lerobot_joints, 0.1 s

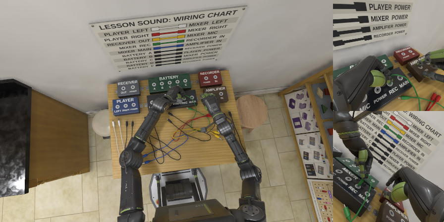R joints 20 28 -20 104 15 -37 19, 605 -185 956, 60 16 -78, 76 18 62, 6, tips 15 32 124, 15 62 126, 6 43 74, -10 40 66, -22 39 60. L joints 61 5 -59 51 64 -42 34, 643 -91 922, -12 -60 -79, -98 19 0, 0, tips 15 -41 126, 18 -54 126, 6 -45 64, -10 -43 57, -22 -41 52. Torso joints 459. Base. Camera 342 54 1965, 21 -3 -98, -14 -99 0
{"right_j1.pos": 19.8, "right_j2.pos": 27.8, "right_j3.pos": -20.4, "right_j4.pos": 103.6, "right_j5.pos": 15.4, "right_j6.pos": -37.3, "right_j7.pos": 19.4, "right_grip.pos": 6, "right_thumb_x.pos": 15.0, "right_thumb_y.pos": 31.9, "right_thumb_z.pos": 124.4, "right_index_x.pos": 15.4, "right_index_y.pos": 61.6, "right_index_z.pos": 125.7, "right_middle_x.pos": 6.1, "right_middle_y.pos": 43.4, "right_middle_z.pos": 74.4, "right_ring_x.pos": -9.7, "right_ring_y.pos": 40.0, "right_ring_z.pos": 65.8, "right_little_x.pos": -21.6, "right_little_y.pos": 39.3, "right_little_z.pos": 59.6, "left_j1.pos": 61.4, "left_j2.pos": 4.5, "left_j3.pos": -59.2, "left_j4.pos": 51.2, "left_j5.pos": 64.3, "left_j6.pos": -42.1, "left_j7.pos": 34.3, "left_grip.pos": 0, "left_thumb_x.pos": 14.8, "left_thumb_y.pos": -40.9, "left_thumb_z.pos": 125.5, "left_index_x.pos": 17.7, "left_index_y.pos": -53.5, "left_index_z.pos": 126.3, "left_middle_x.pos": 6.4, "left_middle_y.pos": -44.8, "left_middle_z.pos": 64.1, "left_ring_x.pos": -10.1, "left_ring_y.pos": -42.8, "left_ring_z.pos": 57.3, "left_little_x.pos": -21.7, "left_little_y.pos": -41.3, "left_little_z.pos": 52.0, "t1.pos": 459.0, "forward.pos": 0.0, "left.pos": 0.0, "turn_left.pos": 0.0}

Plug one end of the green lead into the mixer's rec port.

{"right_j1.pos": 19.9, "right_j2.pos": 27.8, "right_j3.pos": -20.4, "right_j4.pos": 103.4, "right_j5.pos": 15.5, "right_j6.pos": -37.3, "right_j7.pos": 19.4, "right_grip.pos": 6, "right_thumb_x.pos": 14.9, "right_thumb_y.pos": 31.5, "right_thumb_z.pos": 124.0, "right_index_x.pos": 15.9, "right_index_y.pos": 61.4, "right_index_z.pos": 125.4, "right_middle_x.pos": 6.1, "right_middle_y.pos": 43.5, "right_middle_z.pos": 74.0, "right_ring_x.pos": -9.7, "right_ring_y.pos": 40.0, "right_ring_z.pos": 65.8, "right_little_x.pos": -21.5, "right_little_y.pos": 39.3, "right_little_z.pos": 59.7, "left_j1.pos": 60.8, "left_j2.pos": 4.0, "left_j3.pos": -59.1, "left_j4.pos": 49.8, "left_j5.pos": 64.7, "left_j6.pos": -41.3, "left_j7.pos": 32.9, "left_grip.pos": 0, "left_thumb_x.pos": 15.5, "left_thumb_y.pos": -53.8, "left_thumb_z.pos": 121.1, "left_index_x.pos": 18.5, "left_index_y.pos": -38.9, "left_index_z.pos": 120.8, "left_middle_x.pos": 6.4, "left_middle_y.pos": -44.8, "left_middle_z.pos": 63.9, "left_ring_x.pos": -10.1, "left_ring_y.pos": -43.2, "left_ring_z.pos": 56.8, "left_little_x.pos": -21.4, "left_little_y.pos": -41.7, "left_little_z.pos": 51.6, "t1.pos": 458.8, "forward.pos": 0.0, "left.pos": -0.1, "turn_left.pos": 0.0}
